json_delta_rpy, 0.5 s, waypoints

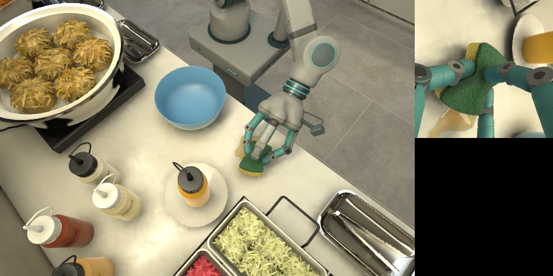R 409 439 45, 76 10 -64, 44 -81 39, 23, tips 0 -25 178, 10 6 173, -22 17 178. Camera 647 526 658, -28 -33 -90, -69 72 -5

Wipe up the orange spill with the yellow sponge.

{"arm": {"position": {"x": 2.4, "y": -28.9, "z": -18.1}, "grip": 0.04, "thumb": {"thumb_x": 0.0, "thumb_y": 8.6, "thumb_z": -3.9}, "index": {"index_x": -0.3, "index_y": -0.1, "index_z": -0.2}, "middle": {"middle_x": 8.4, "middle_y": -9.7, "middle_z": -4.8}}}
